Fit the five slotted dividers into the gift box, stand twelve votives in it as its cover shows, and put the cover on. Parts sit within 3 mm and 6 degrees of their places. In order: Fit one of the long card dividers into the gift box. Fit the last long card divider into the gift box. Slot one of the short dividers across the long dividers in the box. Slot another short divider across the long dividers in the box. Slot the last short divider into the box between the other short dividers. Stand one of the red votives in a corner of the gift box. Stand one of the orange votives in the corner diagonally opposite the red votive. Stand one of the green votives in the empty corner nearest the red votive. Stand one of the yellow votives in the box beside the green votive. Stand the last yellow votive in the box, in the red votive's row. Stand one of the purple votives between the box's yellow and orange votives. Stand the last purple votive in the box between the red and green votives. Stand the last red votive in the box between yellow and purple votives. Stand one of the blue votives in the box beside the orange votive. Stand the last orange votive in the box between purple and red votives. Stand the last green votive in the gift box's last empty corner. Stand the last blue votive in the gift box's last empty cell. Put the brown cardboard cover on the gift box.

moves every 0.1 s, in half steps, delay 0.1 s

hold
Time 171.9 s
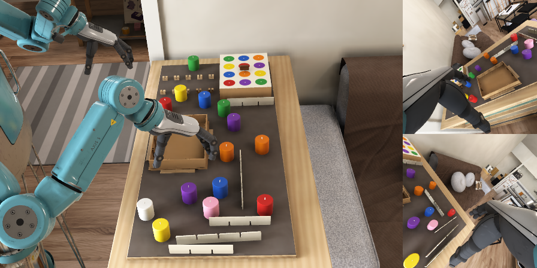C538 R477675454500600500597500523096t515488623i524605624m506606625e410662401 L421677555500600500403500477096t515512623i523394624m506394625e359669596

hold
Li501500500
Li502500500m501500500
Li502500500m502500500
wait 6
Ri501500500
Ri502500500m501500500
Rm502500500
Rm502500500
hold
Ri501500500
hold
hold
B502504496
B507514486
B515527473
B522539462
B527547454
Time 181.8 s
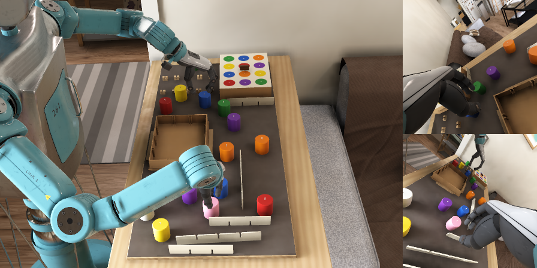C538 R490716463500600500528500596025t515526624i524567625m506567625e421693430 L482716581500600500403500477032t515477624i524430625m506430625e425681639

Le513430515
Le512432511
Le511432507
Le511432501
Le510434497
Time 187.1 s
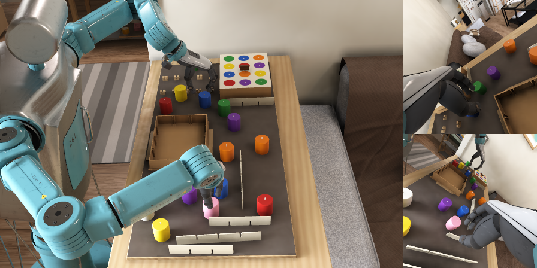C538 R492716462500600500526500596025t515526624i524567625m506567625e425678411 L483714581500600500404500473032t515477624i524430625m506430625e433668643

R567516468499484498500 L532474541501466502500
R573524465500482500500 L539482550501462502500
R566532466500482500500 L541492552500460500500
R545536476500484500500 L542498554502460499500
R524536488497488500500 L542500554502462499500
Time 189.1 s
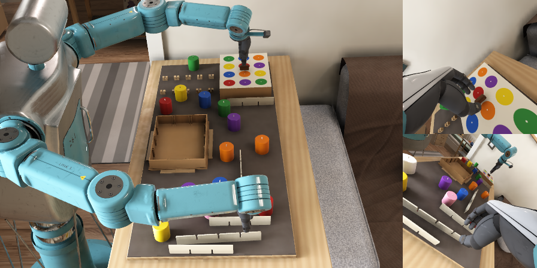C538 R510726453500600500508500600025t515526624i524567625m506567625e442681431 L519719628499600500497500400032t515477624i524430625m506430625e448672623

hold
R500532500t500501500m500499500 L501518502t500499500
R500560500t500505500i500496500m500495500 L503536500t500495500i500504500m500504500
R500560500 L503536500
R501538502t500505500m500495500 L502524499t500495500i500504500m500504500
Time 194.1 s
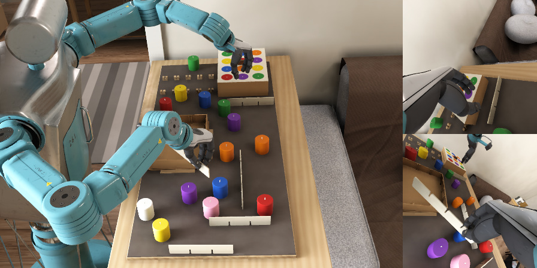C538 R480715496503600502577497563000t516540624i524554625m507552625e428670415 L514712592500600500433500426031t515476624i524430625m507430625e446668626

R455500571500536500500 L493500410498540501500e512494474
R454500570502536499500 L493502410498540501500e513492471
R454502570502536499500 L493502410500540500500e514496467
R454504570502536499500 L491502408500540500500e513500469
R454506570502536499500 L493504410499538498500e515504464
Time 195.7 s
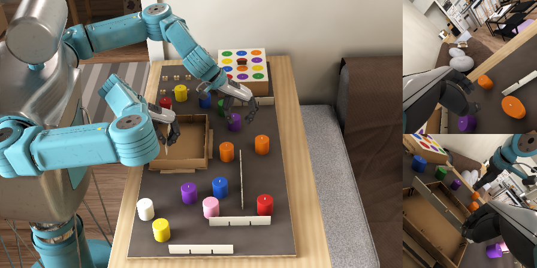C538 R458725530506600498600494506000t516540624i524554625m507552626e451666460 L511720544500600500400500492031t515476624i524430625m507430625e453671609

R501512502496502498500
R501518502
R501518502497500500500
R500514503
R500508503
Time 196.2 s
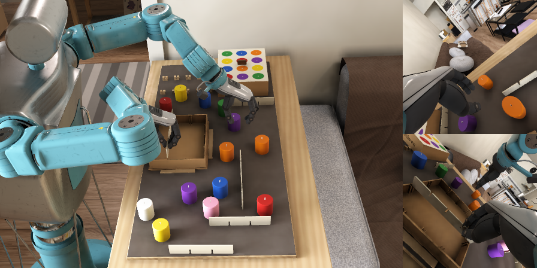C538 R458728531507600496600494505000t516540624i524554625m507552626e452668463 L511720544500600500400500492031t515476624i524430625m507430625e453671609

R501510502503500500500
R500514500506500501500
R499510498506500501500
hold
R500500500
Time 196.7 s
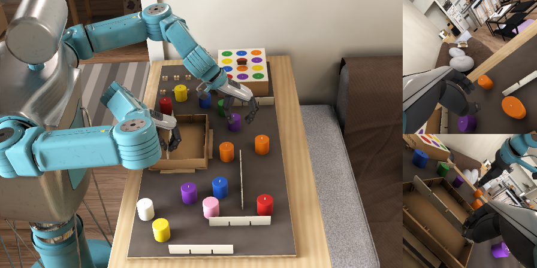C538 R458731531507600499600494505000t516540624i524554625m507552626e452670462 L511720544500600500400500492031t515476624i524430625m507430625e453671609

hold
R500502500
R500512500
R499522498
R500526497503500500500
R500522500
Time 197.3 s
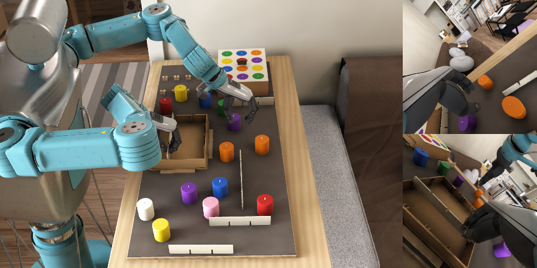C538 R458734531507600499600494505000t516540624i524554625m507552626e452673461 L511720545500600500400500492031t515476624i524430625m507430625e453671609

R500512500
hold
R500502500
hold
Rt500508498i499496499m499496499 Lt501498500i500503500m499502500
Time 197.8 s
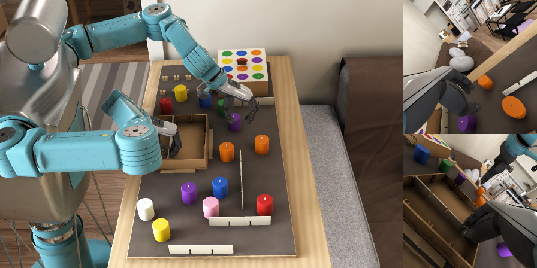C538 R458736531506600500600494505000t516540624i524554625m507552626e452674461 L511720544500600500400500492031t515476624i524430625m507430625e453671609

R500502500t500503499i500499499m500499499 L499502493t501495500i500502500
R500504500t500499500i500501500m500501500 L500502484t500498500i500502500
L499502477t500497500i500502500m500501500
R500498500t500498500i500502500m500502500 L498500473t500501500i500501500
R500474500t500498500i500503500m500503500e497476500 L499500467
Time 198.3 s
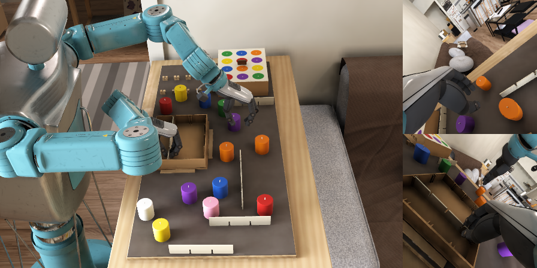C538 R458737531506600500600494505001t516538625i524555625m507554626e452674461 L510720541500600500400500492025t515472624i524433626m506432625e454671605

R500448497500498500500t500494500i500506500m500507500 L499500462
R503428485500490500500t500489500i500511501m500512500 L499498459
R509426467498480501500m500511500 L500500456
R516444445498470501500i500506500 L498502454
R519468427501464502500 L498504457e502498462
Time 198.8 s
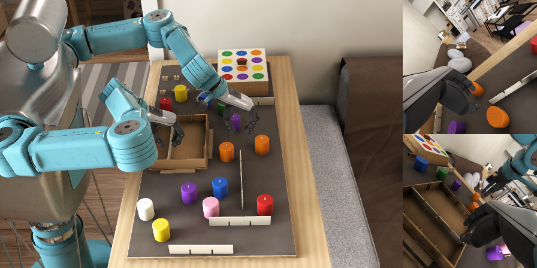C538 R459722526506600500599494515023t516528625i524566626m507566626e448665448 L510720531500600500400500492026t515474624i524433625m506433625e455672595

R522484417501462502500e438504367 L499510462e500500466
R522492414500462503500t499499500e426508374 L500516469e500506472
R523496415498462501500 L499520480e500510482
R523498415498462501500 L499522490
R525498414498462501500 L499518493
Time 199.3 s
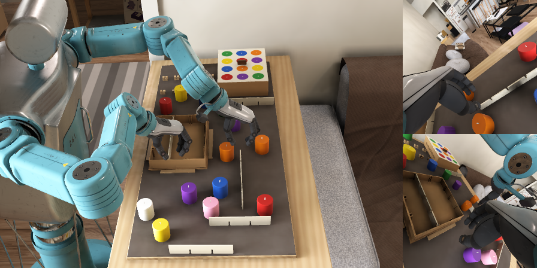C538 R465719504504600502588495548026t515526625i524567625m507568626e429668416 L510724523500600500400500492026t515474624i524433625m506433625e456673588

R524498413498462501500 L500512497
R522500414498462501500 L500506500
R523502415498462501500
R525502414498460501500
R522502414498460501500
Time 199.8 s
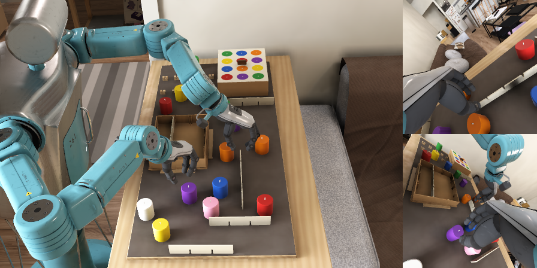C538 R471718482502600502567497575026t515526625i524567625m507568626e412673403 L510726522500600500400500492026t515474624i524433625m506433625e456674587

R522502414498460501500e478506489 L500500500
R523504415497460500500
R523506415497460500500
R522510417497462500500
R522516420498462501500
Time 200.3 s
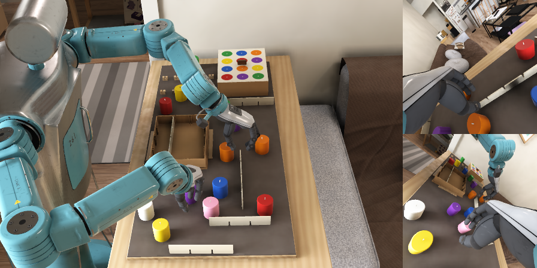C538 R478719459500600502536498593026t515526625i524567625m507568626e409676402 L510726522500600500400500492026t515474624i524433625m506433625e456674587

R519524427497462500500
R515530446497470500500
R510530468497478500500
R504520486
R500508497
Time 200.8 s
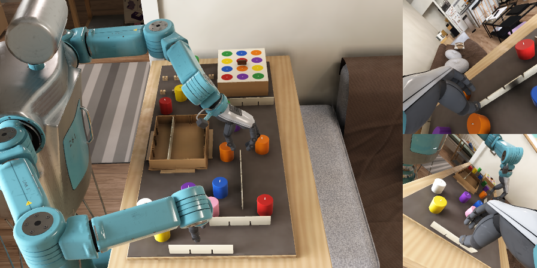C538 R482726445500600501511499599026t515526625i524567625m507568626e414679404 L510726522500600500400500492026t515474624i524433625m506433625e456674587

hold
hold
L500532500t500497500i500503500m500503500
L500562500t500495500i500505500m500505500
L500562500i500505500m500505500
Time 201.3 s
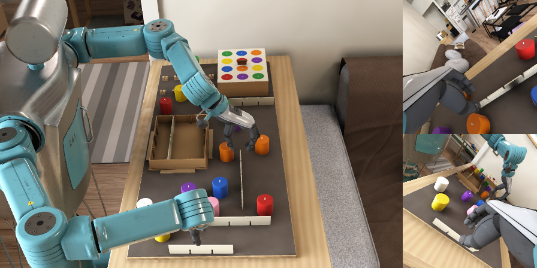C538 R481726445500600501510499599026t515526625i524567625m507568626e414679404 L510730522500600500400500492023t515472624i524434626m506434625e456678587

L500538500t500496500i500506500m500505500
L499518498t500496500i500506500m500505500
Lt500496500i500506500m500505500
Lt500496500i500506500m500505500
Lt500496500i500506500m500505500
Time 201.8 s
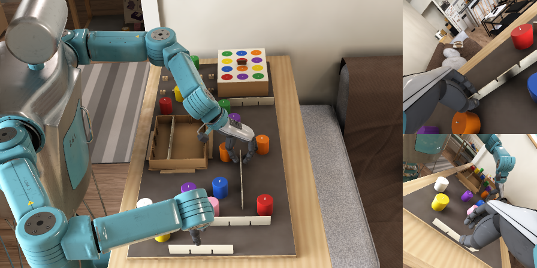C538 R481726445500600500511500599026t515526625i524567625m507568626e414678404 L510738522500600500400500492008t515466624i524443626m506442625e456681587

Lt500495500i500506500m500505500
Lt500495500m500505500
Lt500498500m500502500
Lt500496498i499503498m500502498
Lt501492497i499505498m500503497
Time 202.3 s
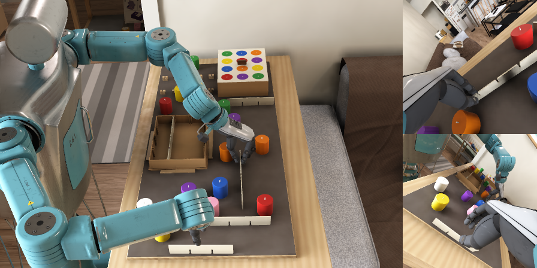C538 R481726445500600500511500599026t515526625i524567625m507568626e414678404 L510737522500600500400500492000t515463625i524449626m506447626e456681587

L500498500t501489496i499505498m500504497
L500480500
L500458500i498506498
L501430502e498456507
L495412507
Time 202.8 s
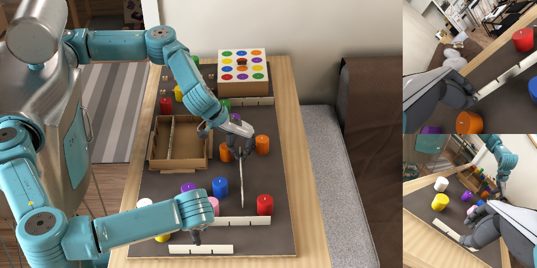C538 R481726445500600500511500599026t515526625i524567625m507568626e414679404 L510732522500600500400500492000t515461624i524449626m507447625e456676587

L475416529499502498500
L452436555500504497500
L436462577
L429482583500502497500e483480598
Re500492500 L425494586502502496500
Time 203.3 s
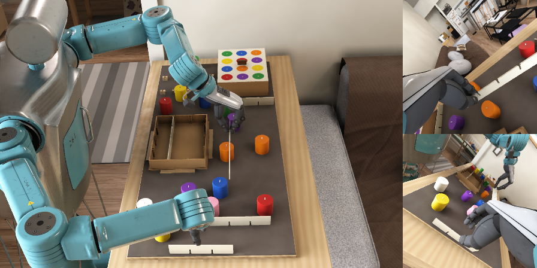C538 R481726445500600501511499599026t515526625i524567625m507568626e414679404 L499715534502600500400502494000t515462624i524449626m507447625e453667606

L424498587503502497500
L424502587502502499500
L425508586502504499500
L429522580
L435536572502502499500
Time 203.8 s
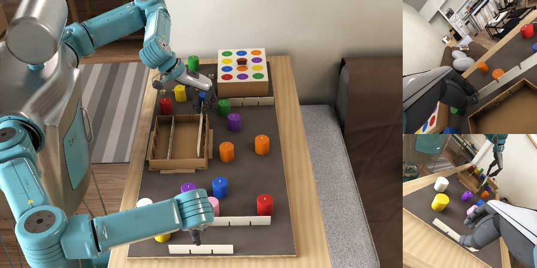C538 R481726445500600501511499599026t515526625i524567625m507568626e414678404 L480715556506600501400506497000t515462624i524449626m507447625e443668631

L457546549
L481548521
L495532504e500510503
L500512500
hold
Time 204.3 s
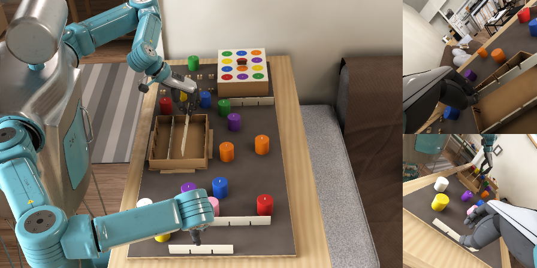C538 R482726445500600500511500599026t515526625i524567625m507568626e414678404 L472725565507600501400507497000t515462624i524449626m507447625e440672637

hold
R500532500t500504500i499498500m500496499 L503504500497494503500
R500562500t500506500i499495500m500494499 L504508499493490504500
R500560500m500494500 L504510499493492504500
R500538500t500505500i500495500m500495500 L500508500
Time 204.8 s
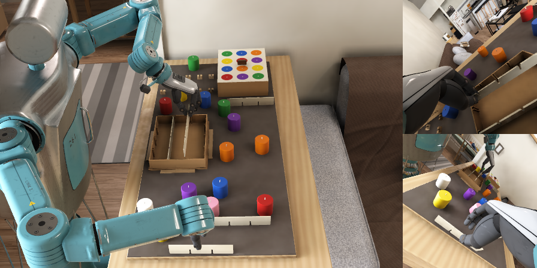C538 R481734445500600500511500599019t515530625i523564625m507563625e414681404 L473726565505600499400505493000t515462624i524449626m507447625e440674637

R500518500t500505500i500495500m500495500 L498504501
Rt500505500i500495500m500495500
Rt500505500i500495500m500495500
Rt500505500i500495500m500495500
Rt500505500i500495500m500494500
